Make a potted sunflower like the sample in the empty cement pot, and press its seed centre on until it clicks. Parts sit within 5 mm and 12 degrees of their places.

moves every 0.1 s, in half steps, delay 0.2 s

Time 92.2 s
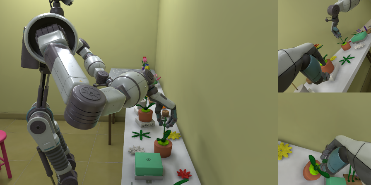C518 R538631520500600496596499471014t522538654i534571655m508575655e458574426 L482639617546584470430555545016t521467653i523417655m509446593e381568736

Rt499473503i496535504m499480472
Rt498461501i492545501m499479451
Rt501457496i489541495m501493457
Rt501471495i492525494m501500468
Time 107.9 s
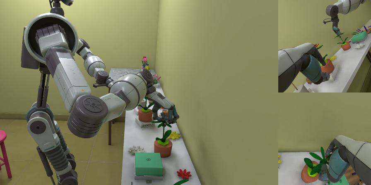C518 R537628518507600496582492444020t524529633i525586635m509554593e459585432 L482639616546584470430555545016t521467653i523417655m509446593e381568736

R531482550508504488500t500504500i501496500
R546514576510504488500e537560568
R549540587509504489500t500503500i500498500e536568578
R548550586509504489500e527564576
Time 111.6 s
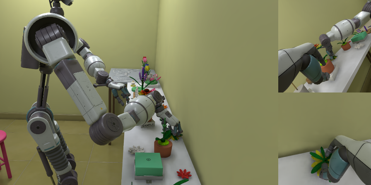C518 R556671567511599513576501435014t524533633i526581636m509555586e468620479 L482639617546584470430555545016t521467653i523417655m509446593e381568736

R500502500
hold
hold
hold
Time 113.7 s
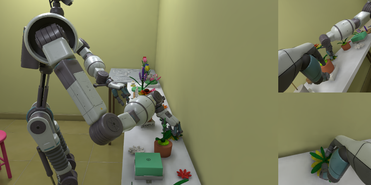C518 R556672567511599513575501434014t524533633i526581636m509555586e468621479 L482639616546584470430555545016t521467653i523417655m509446593e381568736

R501478498
R500492500500500500500
hold
hold
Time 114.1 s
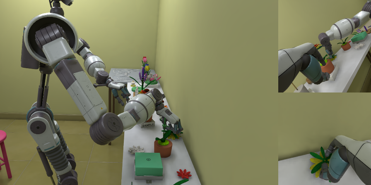C518 R556668567512598513575500434014t524533633i526581636m509555586e469620479 L482639617546584470430555545016t521467653i523417655m509446593e381568736

hold
R500504500
R500510500
R500512500
R500512500
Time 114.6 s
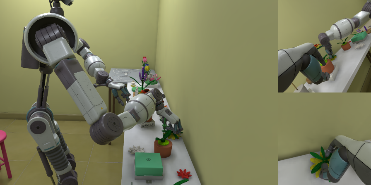C518 R556668567512598513575500434014t524533633i526581636m509555586e469620479 L482639617546584470430555545016t521467653i523417655m509446593e381568736

R500510500
R500512500
R500510500
R500510500
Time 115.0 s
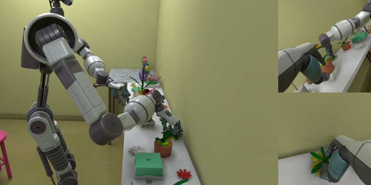C518 R556671567511598513575500434014t524533633i526581636m509555586e468621479 L482639617546584470430555545016t521467653i523417655m509446593e381568736

R500500500
R500496500
hold
hold
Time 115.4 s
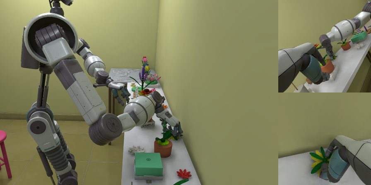C518 R556672567511599513575500434014t524533633i526581636m509555586e468621479 L482639617546584470430555545016t521467653i523417655m509446593e381568736

hold
hold
hold
R500502500
hold
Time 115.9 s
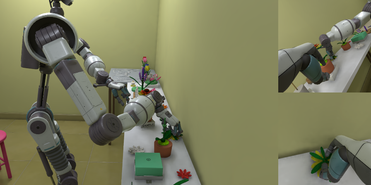C518 R556671567512598513575500434014t524533633i526581636m509555586e468621479 L482639617546584470430555545016t521467653i523417655m509446593e381568736

R500502500
hold
hold
hold
hold
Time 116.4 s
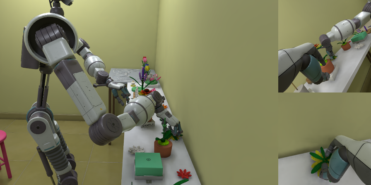C518 R556672567512598513575500434014t524533633i526581636m509555586e468621479 L482639617546584470430555545016t521467653i523417655m509446593e381568736

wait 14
R500498500
R500486500
R500476500
R500480500
hold
hold
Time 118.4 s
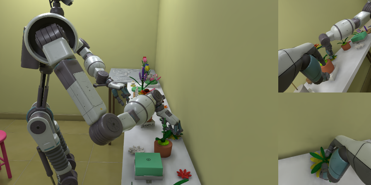C518 R556669567512598513575500434014t524533633i526581636m509555586e468621479 L482639617546584470430555545016t521467653i523417655m509446593e381568736

R500500500
hold
R500504500500498500500
R500508500
R500512500
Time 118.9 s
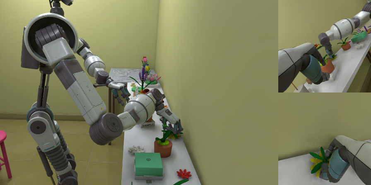C518 R556668567512598513575500434014t524533633i526581636m509555586e468621479 L482639617546584470430555545016t521467653i523417655m509446593e381568736

R500512500500498500500
R500510500
R500510500
R500510500
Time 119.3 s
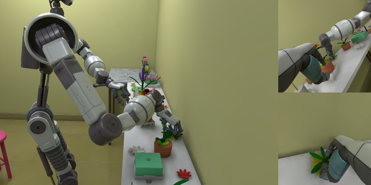C518 R556670567511598513576500435014t524533633i526581636m509555586e468621479 L482639617546584470430555545016t521467653i523417655m509446593e381568736

R500510500
R500510500
R500498500
hold
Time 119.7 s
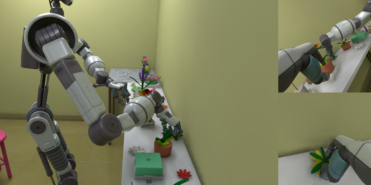C518 R556672567511598513576500435014t524533633i526581636m509555586e467621479 L482639617546584470430555545016t521467653i523417655m509446593e381568736

hold
hold
hold
hold
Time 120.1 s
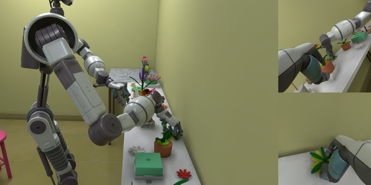C518 R556672567511598513576500435014t524533633i526581636m509555586e467621479 L482639616546584470430555545016t521467653i523417655m509446593e381568736

R500502500
hold
R500502500
R500502500
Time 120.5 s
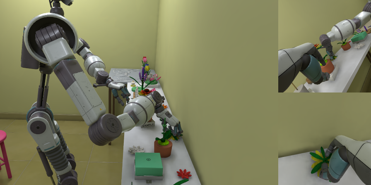C518 R556672567511598513576500435014t524533633i526581636m509555586e467622479 L482639617546584470430555545016t521467653i523417655m509446593e381568736

hold
R500502500
hold
hold
hold
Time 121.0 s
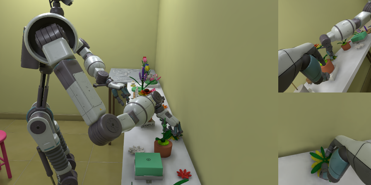C518 R556672567511599513576500435014t524533633i526581636m509555586e467622479 L482639617546584470430555545016t521467653i523417655m509446593e381568736

hold
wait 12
R500498500
R500484500
R500472500
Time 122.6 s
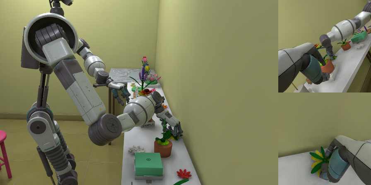C518 R556672567511599513576500435014t524533633i526581636m509555586e467622479 L482639617546584470430555545016t521467653i523417655m509446593e381568736

R500478500
R498492499502500501500
hold
R500500500
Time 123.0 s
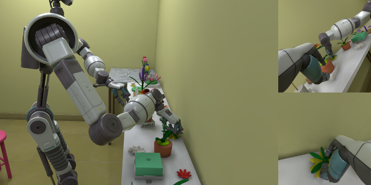C518 R556668567511598513576500435014t524533633i526581636m509555586e468621479 L482639617546584470430555545016t521467653i523417655m509446593e381568736

R500502500
R500506500
R500510500
R500512500498498499500
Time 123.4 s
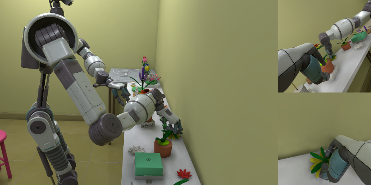C518 R556668567511598514576501435014t524533633i526581636m509555586e468621479 L482639616546584470430555545016t521467653i523417655m509446593e381568736

R500510500
R500510500
R500510500
R500510500
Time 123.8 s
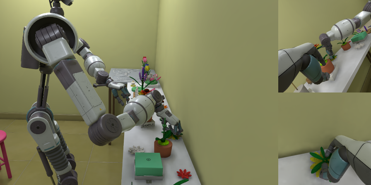C518 R556670567511598513577500436014t524533633i526581636m509555586e467621479 L482639617546584470430555545016t521467653i523417655m509446593e381568736

R500510500
R500510500
R500498500
hold
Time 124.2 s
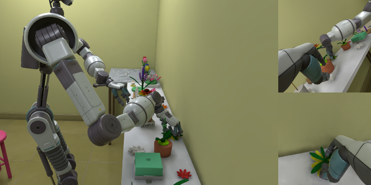C518 R556672567511598513577500436014t524533633i526581636m509555586e467622479 L482639617546584470430555545016t521467653i523417655m509446593e381568736

hold
hold
hold
hold
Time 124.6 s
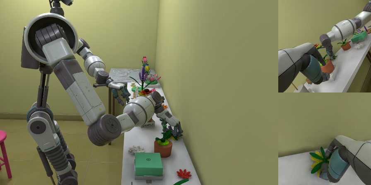C518 R556672567511598513577500436014t524533633i526581636m509555586e467622479 L482639616546584470430555545016t521467653i523417655m509446593e381568736

hold
R500502500
hold
R500502500
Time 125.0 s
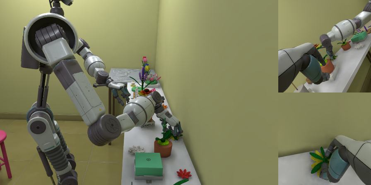C518 R556672567511598513577500436014t524533633i526581636m509555586e467622479 L482639617546584470430555545016t521467653i523417655m509446593e381568736

hold
R500502500
hold
hold
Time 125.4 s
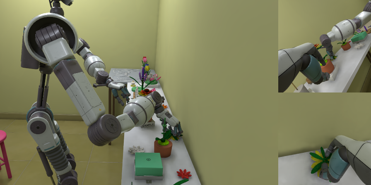C518 R556672567511598513577500436014t524533633i526581636m509555586e467622479 L482639617546584470430555545016t521467653i523417655m509446593e381568736

hold
hold
hold
hold
hold
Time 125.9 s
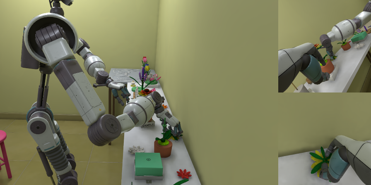C518 R556672567511598513577500436014t524533633i526581636m509555586e467622479 L482639616546584470430555545016t521467653i523417655m509446593e381568736

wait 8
R500502500500498500500
R500498500
R500484500
R500472500
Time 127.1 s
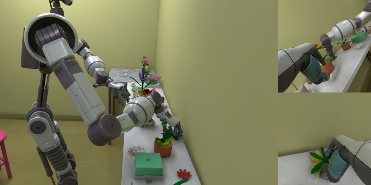C518 R556672567511599513577500437014t524533633i526581636m509555586e467622479 L482639617546584470430555545016t521467653i523417655m509446593e381568736

R500478500
hold
hold
hold
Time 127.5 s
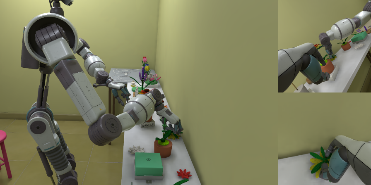C518 R556668567511598513578500437013t524533633i526581636m509555586e467621478 L482639617546584470430555545016t521467653i523417655m509446593e381568736

hold
R499504502
R499510502500498500500
R499512502
R500510500
R500510500
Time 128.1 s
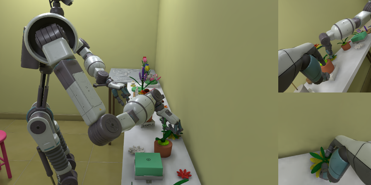C518 R556669567511599513578500437013t524533633i526581636m509555586e467621479 L482639617546584470430555545016t521467653i523417655m509446593e381568736

R500510500
R500510500
R500510500
R500510500
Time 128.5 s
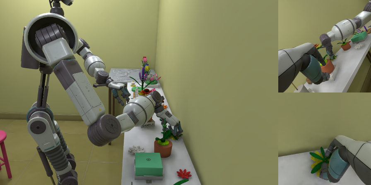C518 R556672567511599513578500437013t524533633i526581636m509555586e466622479 L482639616546584470430555545016t521467653i523417655m509446593e381568736

R500498500
R500496500
hold
hold
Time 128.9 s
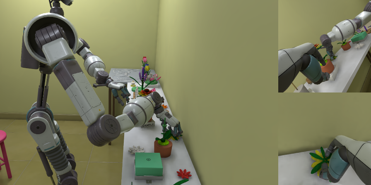C518 R555672567511599513578500437013t524533633i526581636m509555586e466622479 L482639617546584470430555545016t521467653i523417655m509446593e381568736

hold
hold
hold
R500502500
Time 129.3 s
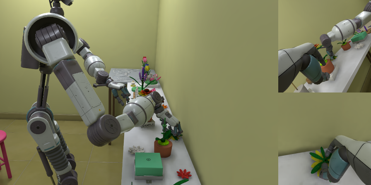C518 R556672567511598513578500437013t524533633i526581636m509555586e466622479 L482639616546584470430555545016t521467653i523417655m509446593e381568736

hold
hold
R500502500
hold
hold
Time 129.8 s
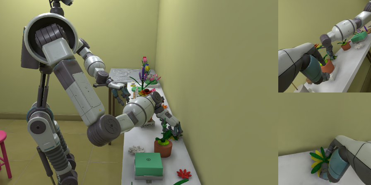C518 R556672567511598513578500437013t524533633i526581636m509555586e466622479 L482639617546584470430555545016t521467653i523417655m509446593e381568736

hold
hold
hold
hold
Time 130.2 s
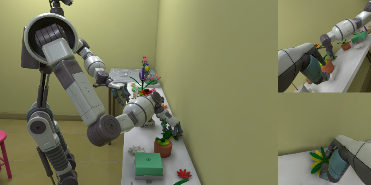C518 R556672567511599513578500437013t524533633i526581636m509555586e466622479 L482639617546584470430555545016t521467653i523417655m509446593e381568736

hold
hold
hold
hold
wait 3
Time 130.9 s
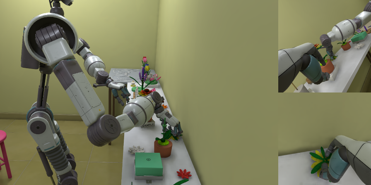C518 R556672567511599513578500437013t524533633i526581636m509555586e466622479 L482639617546584470430555545016t521467653i523417655m509446593e381568736

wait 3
R500502500502498501500
R500498500
R500486500
R502474501501500498500
R502478501
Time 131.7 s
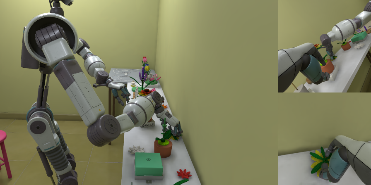C518 R556672567510599514579501438013t524533633i526581636m509555586e466622479 L482639617546584470430555545016t521467653i523417655m509446593e381568736

hold
R498500499
hold
R500494497
R496470486500500497500
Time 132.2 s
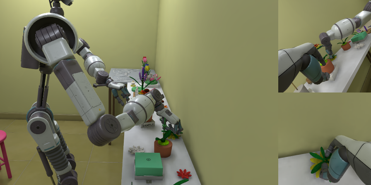C518 R556669567511598514579500438013t524533633i526581636m509555586e466622478 L482639617546584470430555545016t521467653i523417655m509446593e381568736

R491442474500500494500e503480466
R487418463500500494500e505470454
R487408457500500494500e505468451
R488404456500500494500e503466453
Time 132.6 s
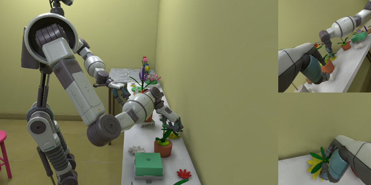C518 R555662564513598514579499438013t524533633i526581636m509555586e466620474 L482639617546584470430555545016t521467653i523417655m509446593e381568736

R488406456498500496500e505464454
R491404453498500496500e508460454
R492406448497500497500e509460455
R496408444496500499500e508458457
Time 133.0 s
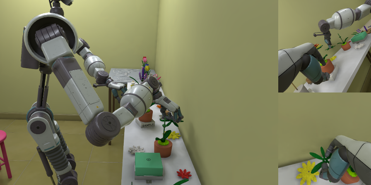C518 R552642555518597514578495438013t524533633i526581636m509555586e467612464 L482639616546584470430555545016t521467653i523417655m509446593e381568736

R497410439494500500500e508452457
R499420431493500502500e503446450
R499436421492502503500e496446444
R501456409492502503500e483442433
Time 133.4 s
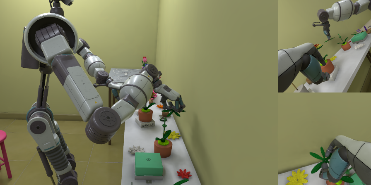C518 R551622543520597511578492438013t524533633i526581636m509555586e469603454 L482639617546584470430555545016t521467653i523417655m509446593e381568736

R499476402490500505500
R494496405491500508500
R489508414492500509500
R486514436492500509500
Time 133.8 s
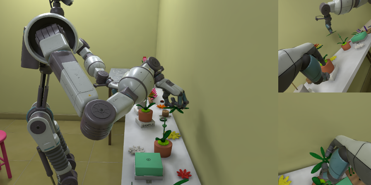C518 R551613524517598505578490438013t524533633i526581636m509555586e465591440 L482640617546584470430555545016t521467653i523417655m509446593e381568736

R490512457495500509500
R494506479498500506500
hold
hold
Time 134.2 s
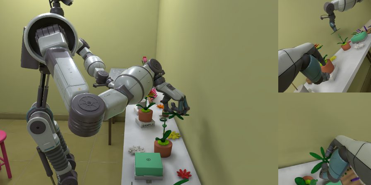C518 R548615510512599501579491439013t524533633i526581636m509555586e458582430 L482639616546584470430555545016t521467653i523417655m509446593e381568736

hold
R487504512
R472510523
R466514531
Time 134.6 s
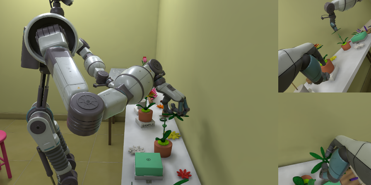C518 R548615509510600500579493439013t524533633i526581636m509555586e458581430 L482639617546584470430555545016t521467653i523417655m509446593e381568736

R466514531e504516514
R468512528
R474512525
R481516516
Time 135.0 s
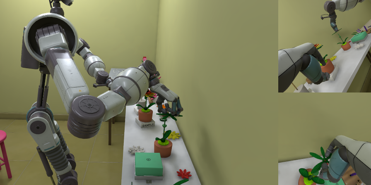C518 R540618515510599500579492439013t524533633i526581636m509555586e458585432 L482639617546584470430555545016t521467653i523417655m509446593e381568736

R491516508
R497512503499500502500
R499506502
hold
